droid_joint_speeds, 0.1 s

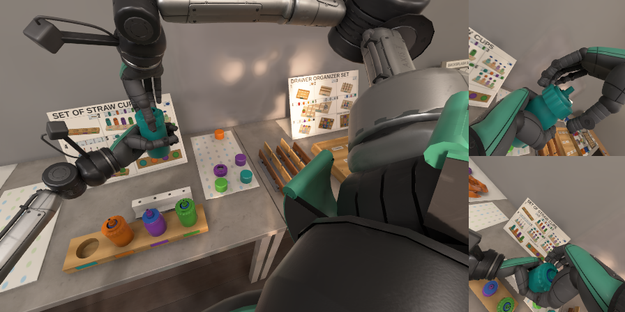R joints 126 57 -108 120 78 -79 75, 456 -174 391, -2 3 -100, 98 -18 -3, 66, tips 14 7 125, 21 87 126, 4 89 126, -13 87 122, -28 89 109. L joints 50 13 -60 83 115 -31 23, 437 -216 336, -51 -86 -5, -86 51 1, 10, tips 16 -26 122, 22 -58 124, 5 -44 119, -13 -52 121, -28 -63 108. Torso joints 390. Base. Head -44 42. Camera 66 -58 614, 52 -52 -68, -70 -72 1

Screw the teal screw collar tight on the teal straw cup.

[-0.33, 0.47, 0.26, -0.20, 0.80, 0.83, -2.50, 0.31, 0.000, 0.000, 0.000, 0.000, 0.000, 0.000, 0.000, 0.000, 0.000, 0.000, 0.000, 0.000, 0.000, 0.000, 0.000, 0.02, -0.16, 0.17, -0.32, 0.25, -0.56, -0.34, 1.00, 0.000, 0.000, 0.000, 0.000, 0.000, 0.000, 0.000, 0.000, 0.000, 0.000, 0.000, 0.000, 0.000, 0.000, 0.000, -0.001, 0.000, 0.000, 0.00, 0.00, 0.00]
